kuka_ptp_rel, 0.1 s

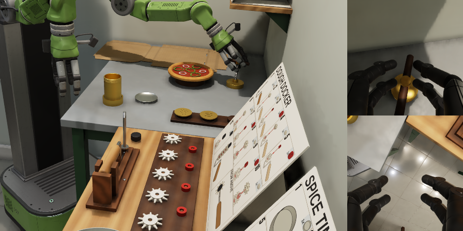R joints 7 2 52 61 117 151 133, 536 -249 151, 0 0 -100, 92 -38 0, 55, tips 19 -36 147, 18 36 147, -18 36 147, -18 -35 146. L joints 22 2 34 62 162 62 -104, 650 438 90, 64 29 -71, 41 -91 0, 26, tips 18 20 146, 18 -21 146, -18 -21 146, -18 21 146. Torso joints 783. Base. Camera 1425 -793 605, -59 66 -46, 72 69 6

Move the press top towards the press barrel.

R: GRIP(55.3)
L: GRIP(22.6)
L: SET_index({index_x 0.0, index_y -0.2, index_z 1.1})
L: SET_middle({middle_x 0.0, middle_y -0.2, middle_z 1.1})
L: SET_ring({ring_x 0.0, ring_y 0.2, ring_z 1.1})
